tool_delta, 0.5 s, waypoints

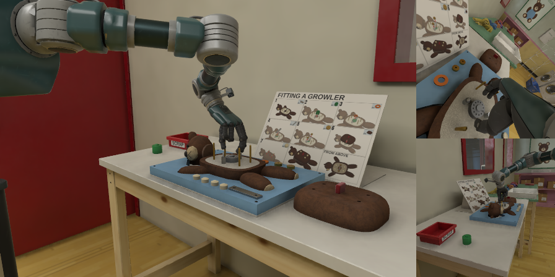R 70 233 991, 0 100 -2, 68 -1 -73, 55, tips 15 12 124, 24 82 125, 6 82 125, -10 40 66, -22 39 59. Base. Camera 308, 0 20 98, 100 2 0

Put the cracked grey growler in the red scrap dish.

R500500532500500500501t500500500i500500500m500500500r500500500l500500500 B500500500
